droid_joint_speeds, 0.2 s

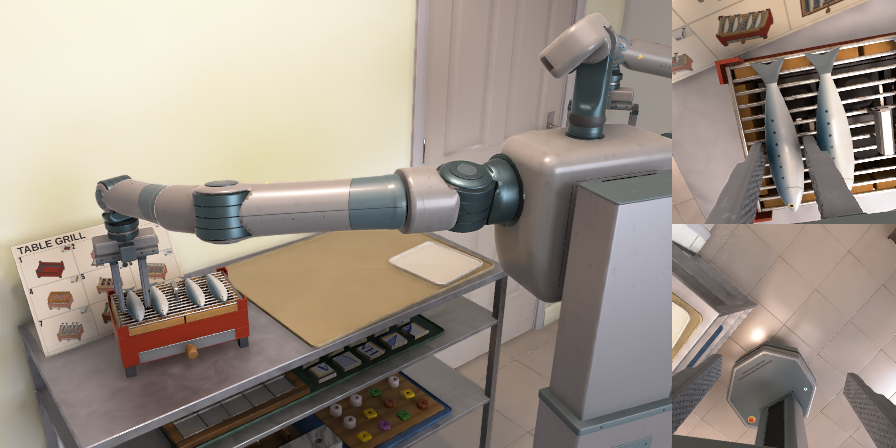R joints 120 67 -90 132 -62 102 -72, 394 -329 369, 0 0 -100, -64 -77 0, 128. L joints 103 85 -114 59 -83 81 -21, 432 840 141, 0 0 -100, 8 -100 0, 41. Torso joints 788. Base. Camera -904 812 873, 87 -29 -40, -32 -95 -1

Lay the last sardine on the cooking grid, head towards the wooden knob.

[0.00, 0.00, 0.00, 0.00, 0.00, 0.00, 0.00, 0.00, 0.16, 0.03, 0.12, 0.04, -0.15, 0.25, 0.03, 0.68, 0.000, 0.000, 0.000, 0.00]
